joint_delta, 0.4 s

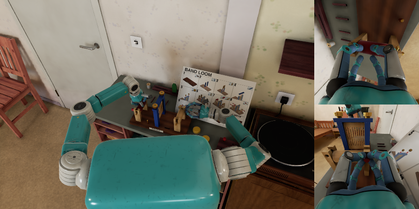R joints 27 39 -27 76 134 -48 43, 543 -185 119, 39 92 -6, 64 -31 -70, 12, tips 0 -11 121, 11 0 121, 0 15 123, -14 0 122. L joints 78 27 -68 65 -109 72 -105, 614 89 132, 29 -12 -95, -89 -39 -23, 27, tips 0 20 123, 20 0 123, 0 -20 123, -21 0 123. Torso joints 447. Base. Camera -373 -67 1125, 69 4 -72, -2 -100 -8

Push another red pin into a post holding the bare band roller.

R502498499495501496499514t500491502i509500502m500507500r493500501 L489492494488497487495501t500501502i500500500m500499500r501500502 B500500500
